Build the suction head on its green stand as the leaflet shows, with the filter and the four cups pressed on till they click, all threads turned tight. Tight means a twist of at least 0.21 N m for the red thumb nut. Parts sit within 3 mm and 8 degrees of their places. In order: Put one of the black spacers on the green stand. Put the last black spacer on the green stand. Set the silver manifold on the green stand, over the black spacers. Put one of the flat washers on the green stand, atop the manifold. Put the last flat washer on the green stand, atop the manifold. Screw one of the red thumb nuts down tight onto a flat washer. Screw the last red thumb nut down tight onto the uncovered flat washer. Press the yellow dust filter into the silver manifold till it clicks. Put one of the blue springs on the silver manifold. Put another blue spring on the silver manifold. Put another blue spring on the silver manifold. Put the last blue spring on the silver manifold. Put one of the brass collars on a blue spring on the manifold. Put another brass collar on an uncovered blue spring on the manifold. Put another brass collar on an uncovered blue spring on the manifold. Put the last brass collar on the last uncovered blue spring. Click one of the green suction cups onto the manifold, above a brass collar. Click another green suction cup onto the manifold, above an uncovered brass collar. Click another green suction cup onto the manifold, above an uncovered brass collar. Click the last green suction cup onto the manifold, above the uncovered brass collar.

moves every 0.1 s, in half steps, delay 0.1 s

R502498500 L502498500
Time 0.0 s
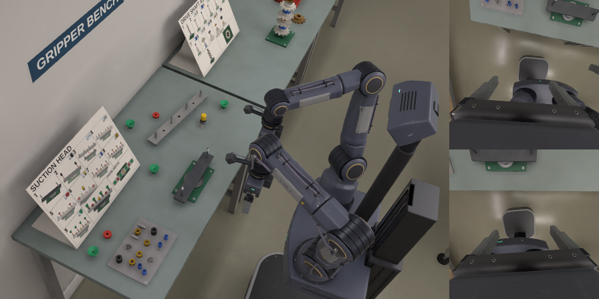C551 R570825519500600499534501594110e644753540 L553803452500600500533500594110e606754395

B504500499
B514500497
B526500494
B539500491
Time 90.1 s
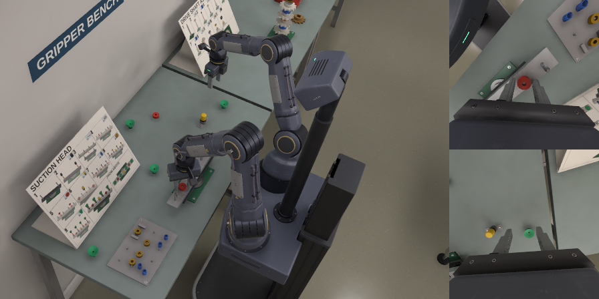C551 R528861634500600500557500582051e574765582 L501868500500600500404500471037e540752462

hold
hold
L502502498
hold
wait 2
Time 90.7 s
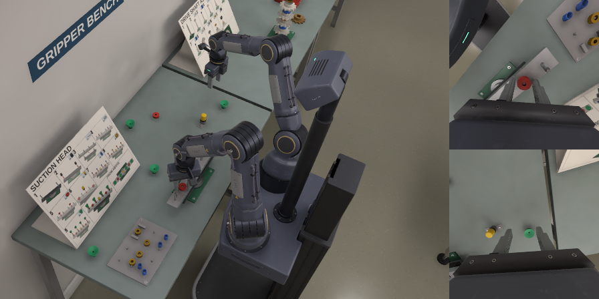C551 R528861634500600500557500582051e574765582 L501868500500600500404500471037e540752462

L502500498500500500482
hold
hold
L500498498
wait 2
L502498498500516500500
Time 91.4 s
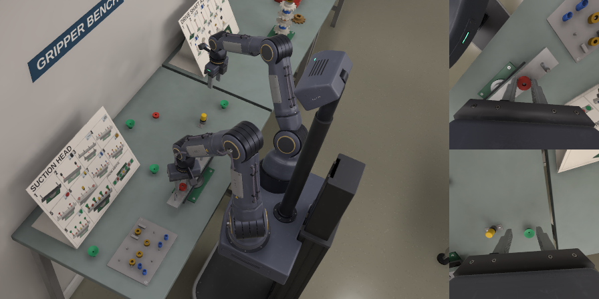C551 R528861634500600500557500582051e574765582 L501868500500600500404500471028e539752463

L502498498500558500500
L502498498500594500500
L502498498500608500500
L502498498500608500500
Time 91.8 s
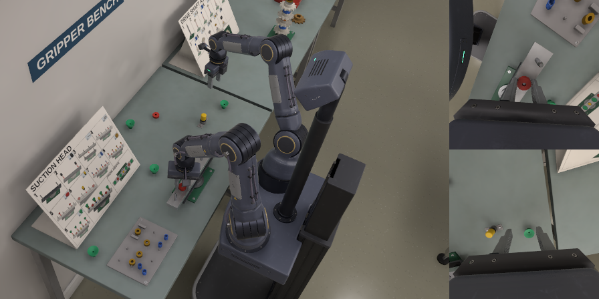C551 R527861634500600500557500582051e574765582 L501868500500600500402500520028e535752458

L502498498500610500500
L502498498500606500500
L502498498500608500500
L502498498500608500500
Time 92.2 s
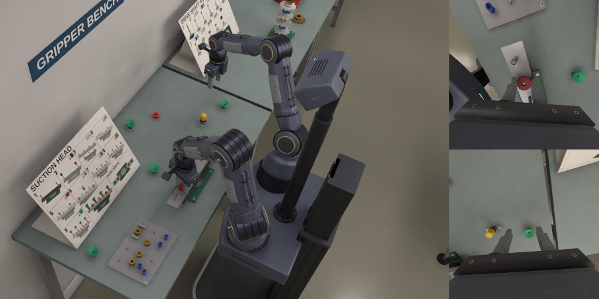C551 R527861634500600500557500582051e574765582 L501868500500600500440500580028e532753455

L502498498500606500500
L502498498500606500500
L502498498500606500500
L502498498500610500500
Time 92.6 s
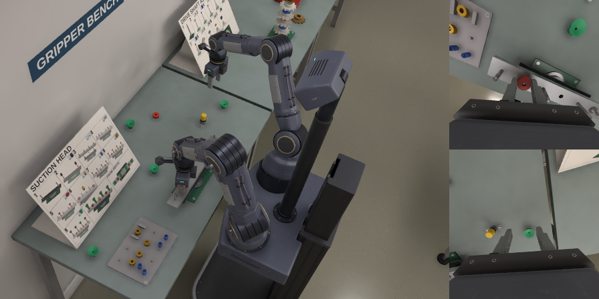C551 R527861634500600500557500582051e574765582 L501868500500600500517500599028e528754451

L502498498500610500500
L502498498500608500500
L502498498500606500500
L502498498500610500500
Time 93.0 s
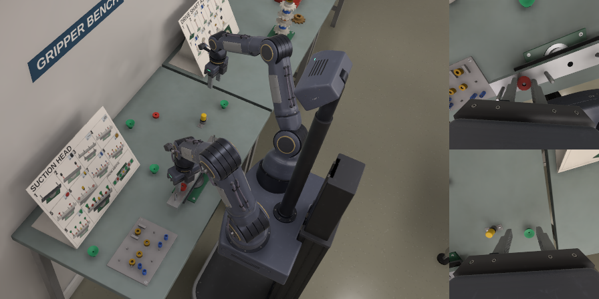C551 R527861634500600500557500582051e574765582 L501868500500600500589500545028e523756447

L502498498500608500500
L502498498500608500500
L502496498500606500500
L502496498500608500500
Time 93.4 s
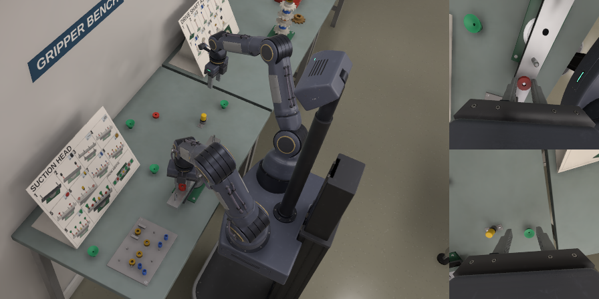C551 R527861634500600500557500582051e574765582 L501868500500600500594500465028e520757444

L502496498500608500500
L502496498500606500500
L502496498500608500500
L502496498500608500500
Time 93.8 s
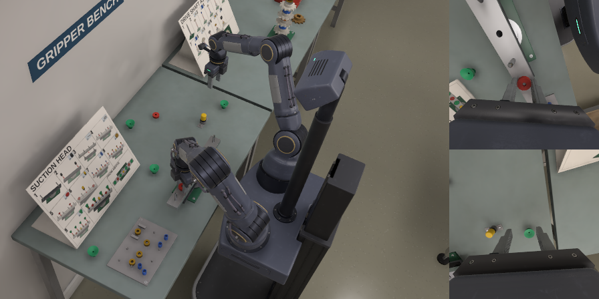C551 R527861634500600500557500582051e574765582 L501868500500600500538500408028e516759442

L500496498500608500500
L500496498500608500500
L500496498500608500500
L500496498500592500500
